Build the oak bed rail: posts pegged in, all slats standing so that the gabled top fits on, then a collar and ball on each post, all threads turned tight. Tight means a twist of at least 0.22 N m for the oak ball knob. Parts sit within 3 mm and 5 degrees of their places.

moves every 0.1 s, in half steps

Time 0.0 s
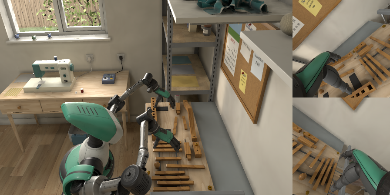C532 R518730496500600500600500493096t515488623i521606624m504606625r487607622l472604602e483697415 L520728591500600501400500507096t515512623i521394624m504394625r487393622l472396602e440738618

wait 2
L501502502
L507504505497500500500
L511508507493498501500
L513510510490498501500e509512498
L520514512489500499500e513518497
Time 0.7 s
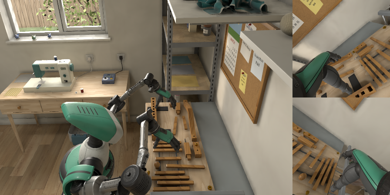C532 R518730496500600500600500493096t515488623i521606624m504606625r487607622l472604602e484697415 L522730592500600496400500507096t515512623i521394624m504394625r487393622l472396602e440739618

L526518512487500500500e515522495
L529522512486500502500e515518495
L533524508484500500500e515516495
L539530506484500500500e520522493
L544530502484500500500e529522491
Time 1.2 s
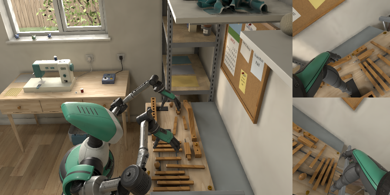C532 R518730496500600500600500493096t515488623i521606624m504606625r487607622l472604602e483697415 L531736594499598483400500507096t515512623i521394624m504394625r487393622l472396602e444744616

L550532497484502500500e531522490
L553534491486504502500e536518487
L558532485487504500500e541514486
L560532478488504502500e542510485
L560530472490504501500e544504484
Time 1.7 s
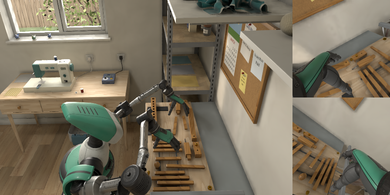C532 R518730496500600500600500493096t515488623i521606624m504606625r487607622l472604602e484697415 L545745591496595470400499510096t515512623i521394624m504394625r487393622l472396602e455748613

L562524468494506500500e545496482
L561520466497506500500e545490482
L558516466500506500500e544486481
L556510468503504497500e544482481
L553506470506504498500e537478482
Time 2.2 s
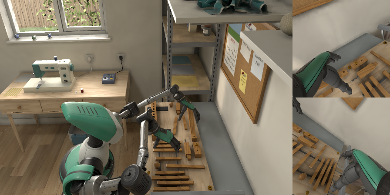C532 R518730496500600500600500493096t515488623i521606624m504606625r487607622l472604602e483697415 L561750583494595468401499515096t515512623i521394624m504394625r487393622l472396602e467745607

L547504475509502498500e535472483
L543496482509502498500e528472484
L538494486510502497500e527470485
L533492490510500497500e521470487
L529488494510500497500e517472489
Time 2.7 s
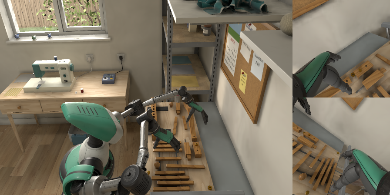C532 R518730496500600500600500493096t515488623i521606624m504606625r487607622l472604602e483697415 L573750578494597476401499517096t515512623i521394624m504394625r487393622l472396602e476737603

L523488496510500497500e517476489
L518490500507498496500e512478492
L514490501507498496500e506484495
L508492501e505490496
hold
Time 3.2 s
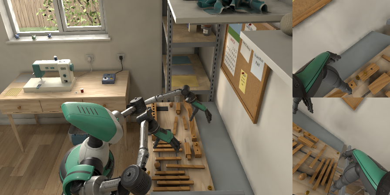C532 R518730496500600500600500493096t515488623i521606624m504606625r487607622l472604602e484697415 L578747578497598483401500516096t515512623i521394624m504394625r487393622l472396602e479732600

L501498502
hold
hold
hold
hold
R497504503503500503500
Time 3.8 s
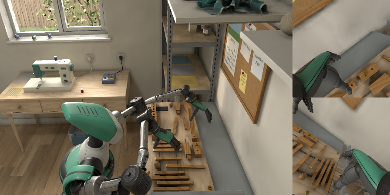C532 R518730496500600500600500493096t515488623i521606624m504606625r487607622l472604602e484697415 L578747578497598482401500516096t515512623i521394624m504394625r487393622l472396602e479732600

R494510508508498509500e502506493
R490516513513498515500e502508490
R487520519520498520500e501508489
R483524523525498526500e504518483
R478522529530498532500e505520485
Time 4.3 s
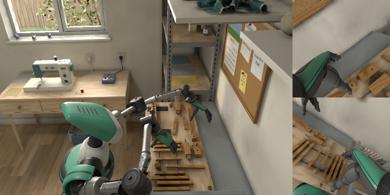C532 R513735502482597516598519497096t515488623i521606624m504606625r487607622l472604602e484700412 L578747578497598482401500516096t515512623i521394624m504394625r487393622l472396602e479732600

R473520536537500537500e506524482
R470514542544502542500e503526476
R468506543550506549500e502530472
R472492545557512554500e501532470
R481476545561518559500e502538472
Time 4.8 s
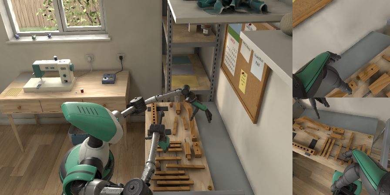C532 R505735515449565556582557509096t515488623i521606624m504606625r487607622l472604602e485707406 L578747578497598482401500516096t515512623i521394624m504394625r487393622l472396602e479732600

R494458542565524563500e502542472
R514442535568530568500e497542466
R541432523571540574500e495542467
R573428506572548578500e493548464
R608432482571556584500e490550464
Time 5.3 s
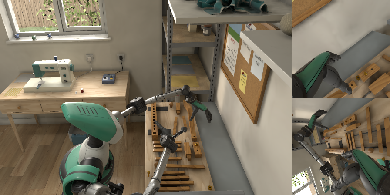C532 R515716523460481590541584536096t515488623i521606624m504606625r487607622l472604602e485718398 L578747578497598482401500516096t515512623i521394624m504394625r487393622l472396602e479732600

R640448451570564588500e486550462
R665478419568572592500e482552460
R683518388563578596500e480552464
R689564357558584598500e474548464
R675616329552588601500e472548464
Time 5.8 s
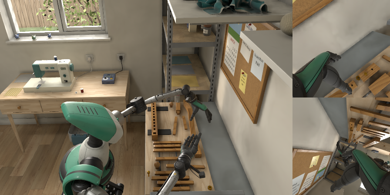C532 R564717494557440555508572569096t515488623i521606624m504606625r487607622l472604602e480731389 L578747578497598482401500516096t515512623i521394624m504394625r487393622l472396602e479731600

R643656317547590602500
R604644354548582599500
R563564438553564578500e519488523
R531488518555546553500e542458549
R514444556554536535500e545446562
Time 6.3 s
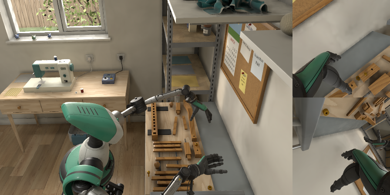C532 R587738471599489489514538591096t515488623i521606624m504606625r488607622l472604602e481733390 L578747578497598483401500516096t515512623i521394624m504394625r487393622l472396602e479732600

R507434557553536525500e542444567
R507424539551546520500e534438571
R506430510544554515500e527444569
R505440488539558509500e519450563
R503476466540562513500e516468555
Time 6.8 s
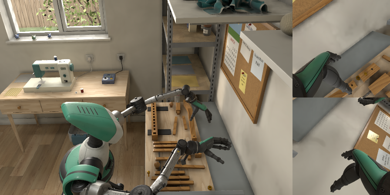C532 R588723474583517447553503585096t515488623i521606624m504606625r488607622l472604602e489718407 L578747578497598482401500516096t515512623i521394624m504394625r487393622l472396602e479732600

R499516453542566519500e516486552
R494544450544566523500e514502544
R484558453541564523500e514512541
R477554461538560520500e511510538
R471548469533558517500e510506539
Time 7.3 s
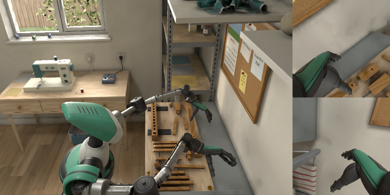C532 R583736461537555425591492540096t515488623i521606624m504606625r488607622l472604602e493718419 L578747578497598482401500516096t515512623i521394624m504394625r487393622l472396602e479731600

R466544476526552515500e509506535
R464536483519546513500
R467530486515540511500
R471524491512534508500
R476516494510528505500
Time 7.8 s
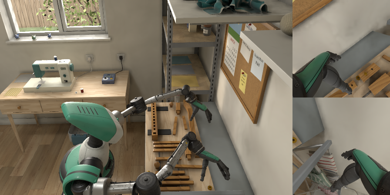C532 R573746457503569428600498502096t515488623i521606624m504606625r488607622l472604602e494720426 L578747578497598482401500516096t515512623i521394624m504394625r487393622l472396602e479732600

R480512498505520503500
R486508499503514503500e499498508
R493504498e501492507
R499500498501502502500e500496503
hold
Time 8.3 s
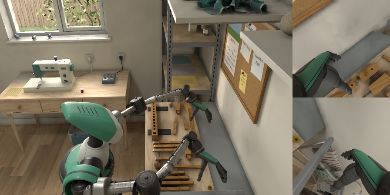C532 R571747457495571430600500493096t515488623i521606624m504606625r488607622l472604602e495720428 L578747578497598482401500516096t515512623i521394624m504394625r487393622l472396602e479731600

R497498500500500500500
hold
R500498500
Li499500500m500513500r500505501
Li497500500m500539491r500528499l501515506
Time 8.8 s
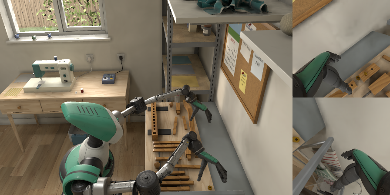C532 R571747457495571430600500493096t515488623i521606624m504606625r488607622l472604602e495720428 L578747578497598482401500516096t515512623i521394624m504402625r488397622l472396602e479731600

Li495500500m501556468r501560478l505546502
Li495500500m502546454r502558452l507563477
Lm502522460r504533448l506547454
Ll503518458
Ll500500480
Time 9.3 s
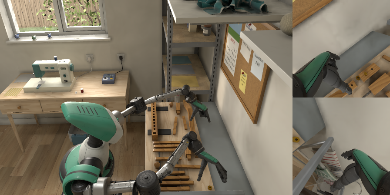C532 R571747457495571429600500493096t515488623i521606624m504606625r488607622l472604602e495720428 L578747578497598482401500516072t515512623i515395624m506456575r490460568l478462564e479731600

Ll501500496
Lr500500499l501500498
hold
Ri499500500m500491500r500498500 Ll500499498
Ri497500500m500470494r500475500l501490505
Ri495500500m501447474r501445484l504460505
Ri495500500m502450453r502441459l507438483
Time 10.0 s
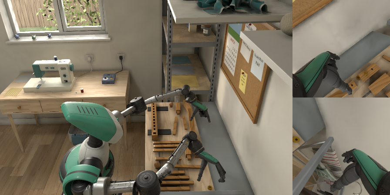C532 R571747457495571429600500493086t515488623i518605624m505573617r488578620l473589609e495720428 L578747578497598482401500516072t515512623i515395624m506456575r490460566l479461560e479731600

Rm502471457r502462446l506448457
Rm501491476r501488463l503476456
Rm500498493l500498475
Rm500499498r500501497l500501491
Rr501500498l500501497
